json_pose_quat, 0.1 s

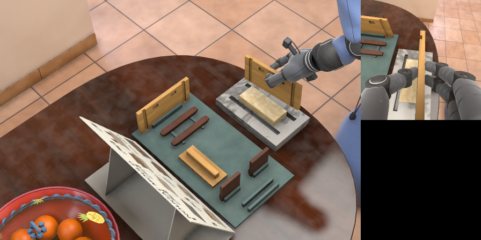R 671 2 173, 23 -60 -77, -93 -38 2, 6, tips 0 -14 176, 15 14 177, -15 14 178. Camera 1318 983 1469, -21 -58 -79, -92 39 -5
{"arm": {"position": [0.671, 0.002, 0.173], "rotation": [0.199, 0.782, -0.522, 0.278], "gripper": 0.006, "thumb": [0.000, -0.014, 0.176], "index": [0.015, 0.014, 0.177], "middle": [-0.015, 0.014, 0.178]}}

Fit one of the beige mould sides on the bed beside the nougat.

{"arm": {"position": [0.664, -0.010, 0.159], "rotation": [0.212, 0.764, -0.547, 0.268], "gripper": 0.000, "thumb": [0.000, 0.005, 0.166], "index": [0.015, 0.000, 0.171], "middle": [-0.015, -0.002, 0.171]}}
